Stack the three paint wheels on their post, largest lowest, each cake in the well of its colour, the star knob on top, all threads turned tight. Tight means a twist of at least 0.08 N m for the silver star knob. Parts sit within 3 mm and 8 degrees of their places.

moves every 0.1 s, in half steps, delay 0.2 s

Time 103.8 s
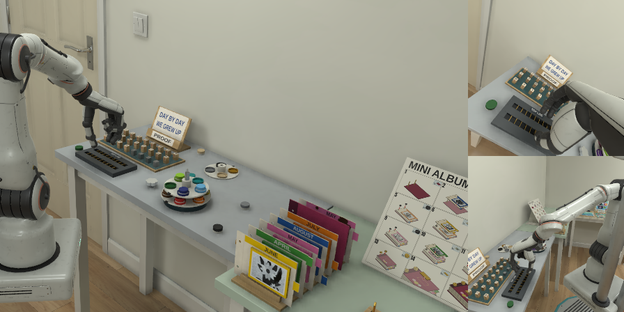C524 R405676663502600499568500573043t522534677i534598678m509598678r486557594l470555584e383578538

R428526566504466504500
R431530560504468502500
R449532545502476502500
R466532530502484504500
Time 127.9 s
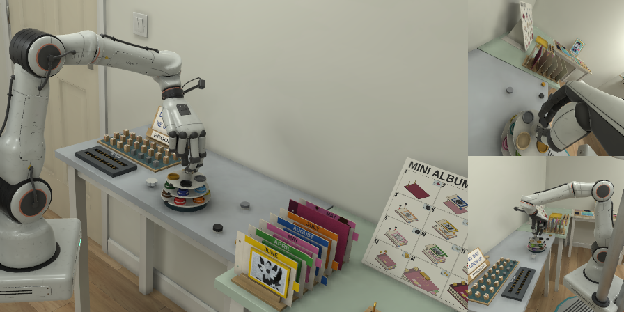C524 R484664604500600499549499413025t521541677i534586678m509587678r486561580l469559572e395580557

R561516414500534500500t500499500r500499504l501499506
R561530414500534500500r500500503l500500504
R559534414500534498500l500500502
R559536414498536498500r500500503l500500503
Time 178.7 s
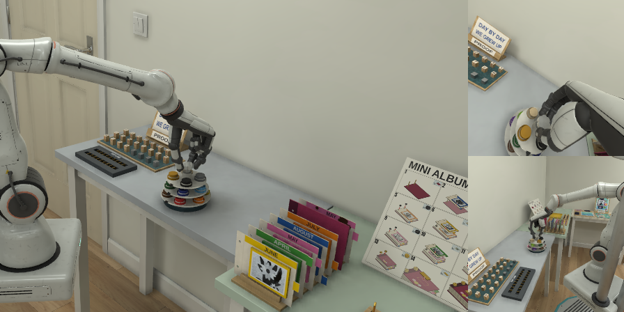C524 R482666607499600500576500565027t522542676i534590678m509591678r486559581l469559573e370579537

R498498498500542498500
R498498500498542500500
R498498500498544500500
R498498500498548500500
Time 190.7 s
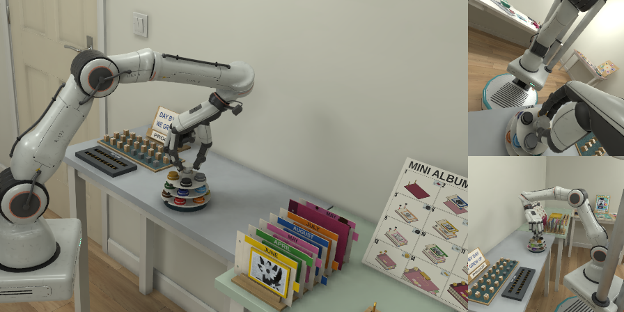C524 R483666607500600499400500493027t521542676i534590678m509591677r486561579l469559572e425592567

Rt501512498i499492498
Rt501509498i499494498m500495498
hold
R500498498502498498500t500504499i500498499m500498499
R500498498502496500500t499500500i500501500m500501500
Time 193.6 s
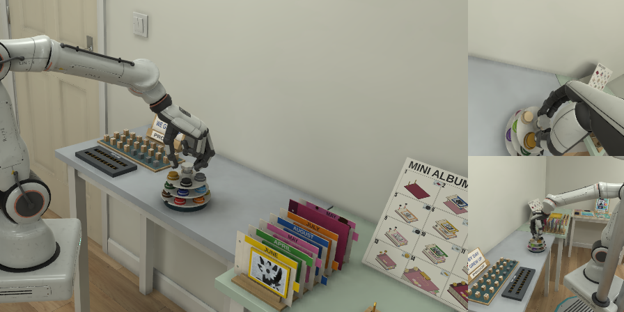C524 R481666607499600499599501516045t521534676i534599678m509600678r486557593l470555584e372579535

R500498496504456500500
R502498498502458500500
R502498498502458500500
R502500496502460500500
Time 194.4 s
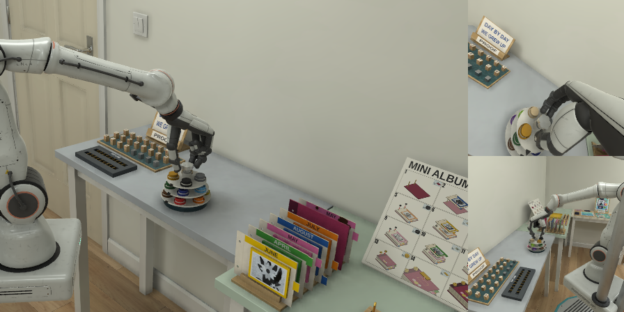C524 R481666606500600499567500574045t521534676i534599678m509600678r486557593l470555584e370579538

R502500498502448502500
R502500498502444502500
R502500498500434502500
R502500498500428502500
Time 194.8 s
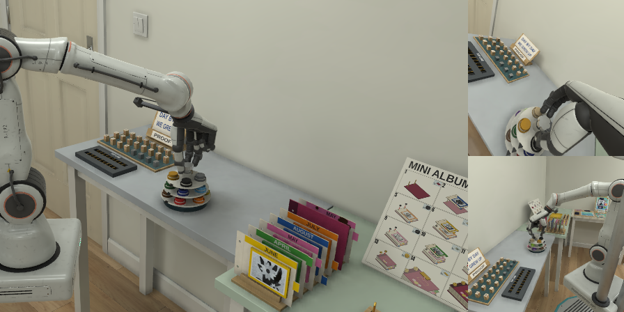C524 R482666606501600500533500594045t521534676i534599678m509600678r486557593l470555584e378578542

R502500498500422504500
R502500498500416504500
R502500498498424504500
R500500498498442504500
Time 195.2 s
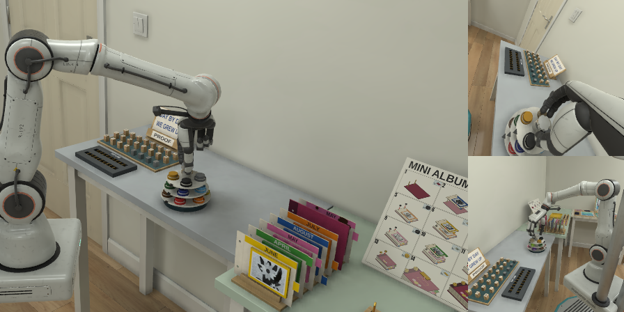C524 R482665606502600500478500597045t521534676i534599678m509600678r486557593l470555584e394579547

R500500498498464504500
hold
hold
hold
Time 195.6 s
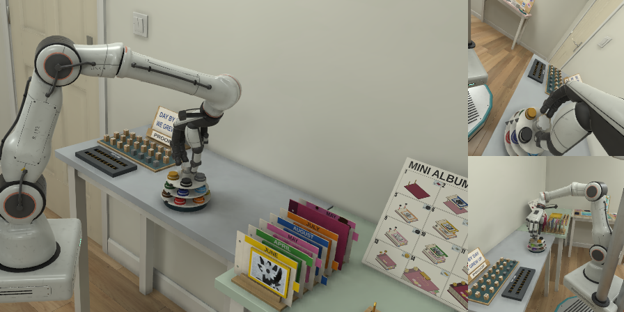C524 R482666606501600500443500582045t521534676i534599678m509600678r486557593l470555584e408582551

R498500498500502500500t500502500i500497500m500497500
R498500498500504500500t500504500i500494500m500495500
R498498498500506500500m500495500
R498498498500508500500t500504500i500494500m500495500
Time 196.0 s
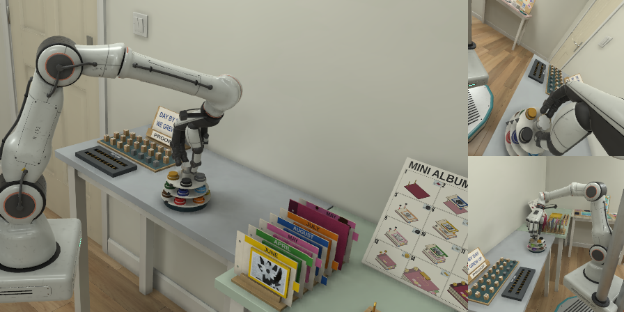C524 R482666606500600500444500583042t521535676i534597678m509598678r486557593l470555584e409582552

R498498498500518500500t500503500i500494500m500495500
R498498498500532500500t500503500i500494500m500495500
R498498498500552498500t500503501i500499500m500501500
R498500496500570498500t500499500i499498499m500499499
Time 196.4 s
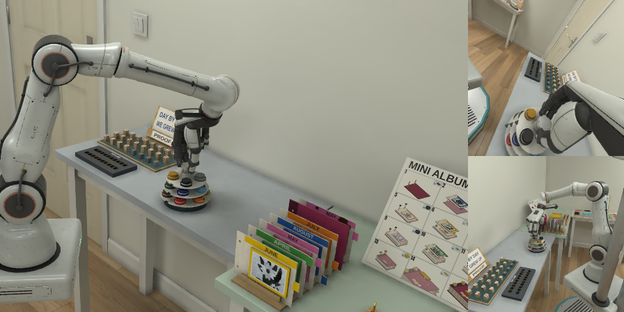C524 R482666606499600499454500589031t521539676i534590679m509592678r486557593l470555584e407581551

R498498496502580498500t501506498i499495498m500496498r500501499l500501499
R498498498502580496500t501512497i499492498m499492498r500500496l501501497
R498498496500576496500t501515496i499490497m499491497l501501496
R498498496500566496500r500500496l501501496
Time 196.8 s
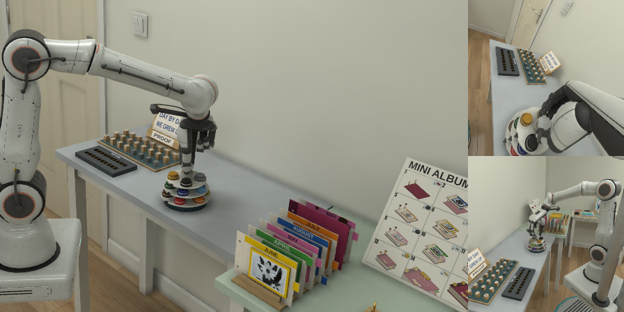C524 R482666607498600500505501600029t521541676i534589678m509592678r486557593l470556583e393578546

R498498498500558496500m500491497r499500496l501501496
R498498496500556496500i498491498r499500496
R498498496500550496500r500501496l500501497
R498498496500546496500r500501496l500500497
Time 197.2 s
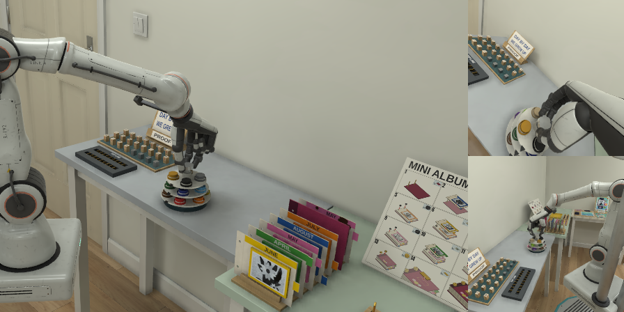C524 R482666607499600500552501586027t521542676i535588678m509591678r486557587l470557578e377578542

R498498496498542498500r500501496l500501497
R498498496498542498500
R498498498498542498500i498490497r499502498l500501498
R498498498498542498500
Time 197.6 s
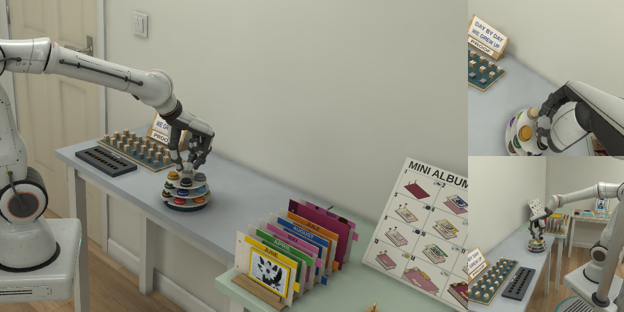C524 R482666607499600500578500563027t522542676i534589678m509592678r486558582l470558574e370579537

R498498496498542500500
R498498496498544500500m500490496r500502498l500501499
R498498498498544500500
R498498498498546500500
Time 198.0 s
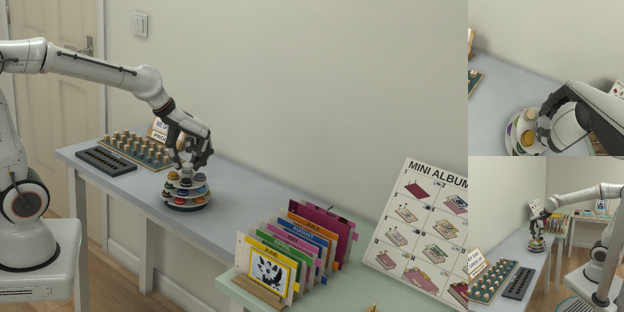C524 R482666607500600501594500535027t522542676i534589678m509592678r486559581l469559573e369579534

R498498498498554500500
R498498498498564500500
R498498498498574500500
R498498498498584500500
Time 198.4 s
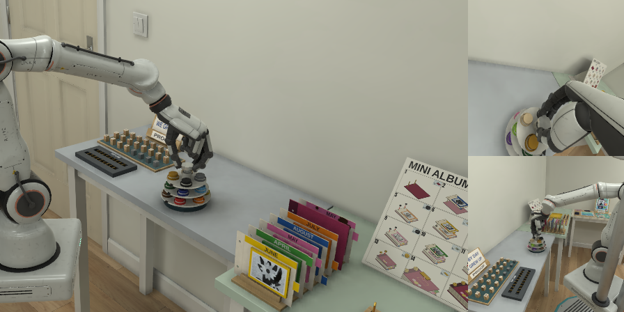C524 R482666607500600501600500496027t522542676i534588678m509592678r486561579l469560572e373579535

R498498498498594500500
R500498498496600502500
R500498500498606502500
R498498500498606502500
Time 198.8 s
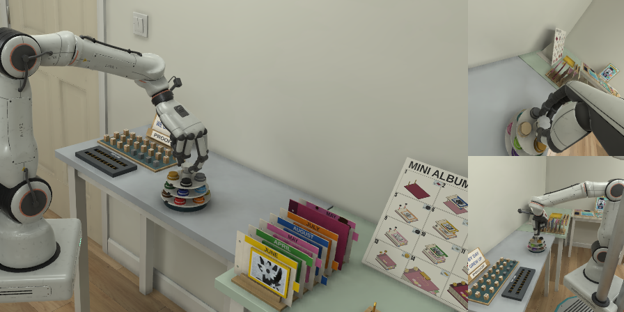C524 R482666607501600501577500436027t522542676i535588678m510591678r486561579l469560572e384578545

R498498498498604504500
R500498498500602504500
R500498498500604502500
R498498498500604502500
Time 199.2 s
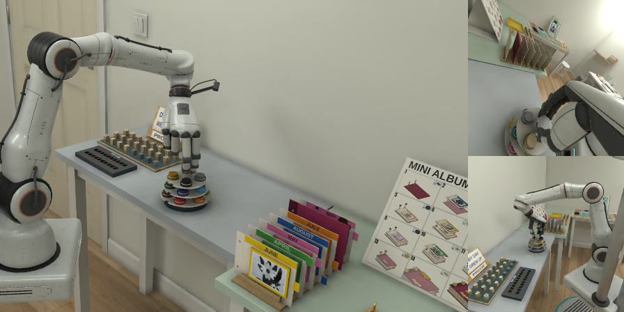C524 R483666607501600500507500400027t522542676i534588678m509591678r486561579l469560572e402582564

R498498498500602502500
R498498498502602502500
R500498498502604502500
R498498498502594502500
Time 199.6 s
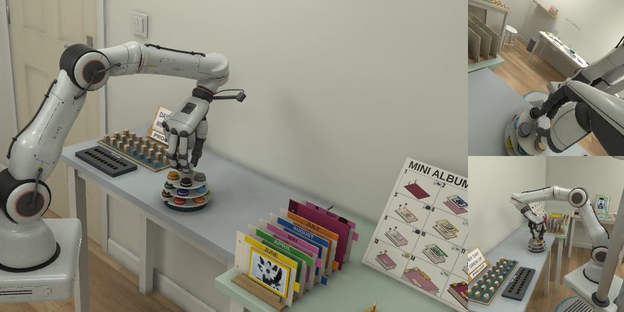C524 R483666607501600499434500425027t522542676i534588678m509591678r486561579l469560572e418590572

R498498498504584500500
R498498498504564500500
R498496498504548500500t499513497m499491497
R500496500502526498500
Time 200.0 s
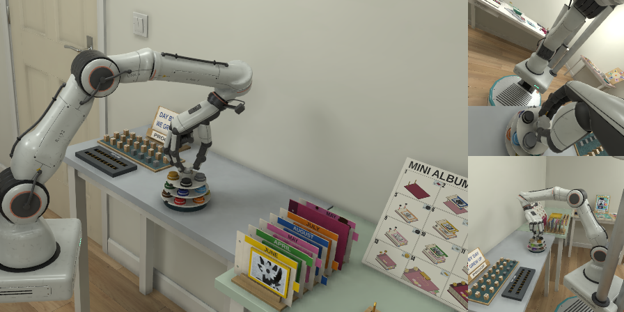C524 R483666607500600499401500484027t522542676i534588678m509591678r486561579l469560572e425592568

R500498500502508498500
hold
hold
R500498500502496500500t499508498i499494498m500495498
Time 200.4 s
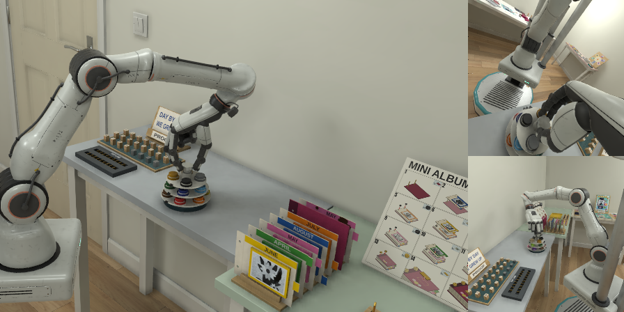C524 R483666606500600499400500502027t522542676i534588678m509591678r486561579l469560572e425591565

R500496500502494500500t500501500i500499500m500499500
R500496500500490500500t500499500i500501500m500501500
R498496500500484498500t500498500i500501500m500501500
R498498500500468498500t500498500i499501500m500502500
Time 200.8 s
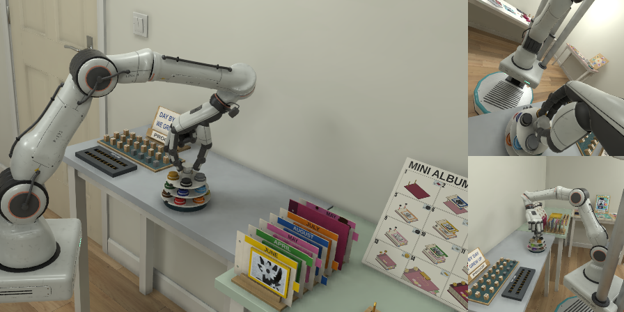C524 R483666607500600500400500499029t523541676i535589679m509592678r486561579l469560572e425591565

R498498498500452500500t500498500i499502500m500502500
R500500498500434500500t499493500i499510499m500507500r500499502l501498503
R500500500498422500500t499495500i499510499r500499505l500498505
R498500500498414500500i500506499r500496507l501497508
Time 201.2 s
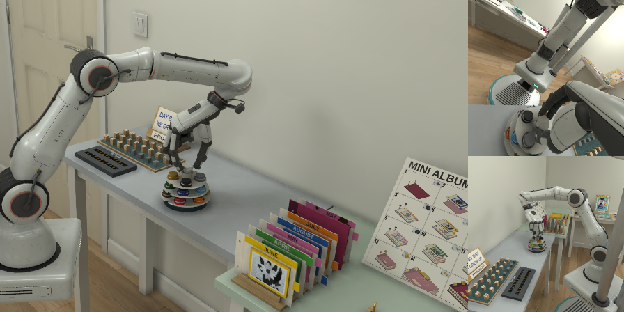C524 R483666607500600501404500471034t522538676i534593679m509595678r486561579l469560572e425592568

R498500500498402500500i500501500r500498508l500499505
R498498498498398500500i500499500r500500505l500501504
R496496498498396500500r500500506l501500502
R498496496498396498500r500500503l501500502
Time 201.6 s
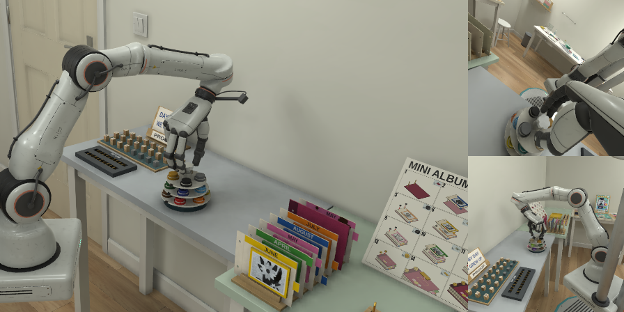C524 R483666608500600501444501417045t522534676i534600678m509600678r486557588l469557580e419591572

R498496498498396498500r500500503l501500502
R496496498498396498500r500500502l500499502
R496496498500396498500
R496496498500396498500l501499501
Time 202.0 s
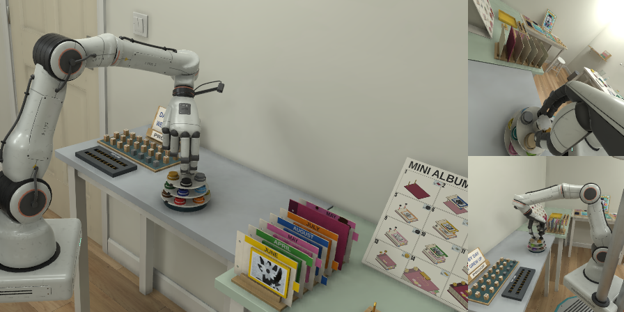C524 R482666607499600500519501402045t522534676i534600678m509600678r486558593l469557583e404583566

R496496496500396498500
R496496496502398498500
R498496496502396498500
R498496496502406498500
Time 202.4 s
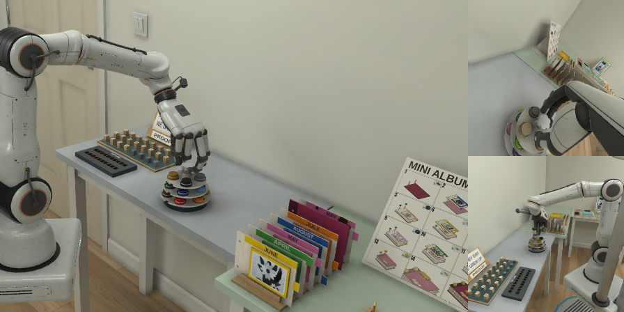C524 R482666607499600500583501444045t522534676i534600678m509600678r486557594l470556584e388578549

R498496494502426496500
R498496494502440496500
R498498496502442498500
R500498496502448498500
